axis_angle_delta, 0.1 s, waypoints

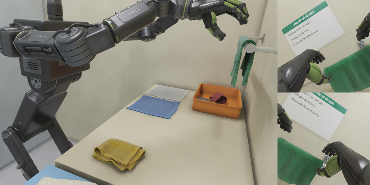R 741 -20 1286, 69 17 -70, 71 1 70, 58, tips 15 10 125, 21 83 125, 4 83 125, -13 83 122, -27 86 109. L 743 165 1287, 69 -18 -70, -71 0 -70, 58, tips 15 -10 125, 21 -83 125, 4 -83 126, -12 -84 122, -27 -86 109. Base. Camera 739 -710 1293, -36 87 -34, 91 40 5

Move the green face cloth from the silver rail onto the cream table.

right position: 2.2 -0.1 -0.5; rotation: 0.31 -0.95 0.02 0.3; gripper: 5.8; thumb: 0.0 0.0 0.0; index: 0.0 0.0 0.0; middle: 0.0 0.0 0.0; ring: 0.0 0.0 0.0; little: 0.0 0.0 0.0
left position: 2.0 0.3 -1.0; rotation: 0.32 0.68 -0.66 1.0; gripper: 5.8; thumb: 0.0 0.0 0.0; index: 0.0 0.0 0.0; middle: 0.0 0.1 0.0; ring: 0.0 0.1 0.0; little: 0.0 0.0 0.0
base: 0.0 0.1 0.0
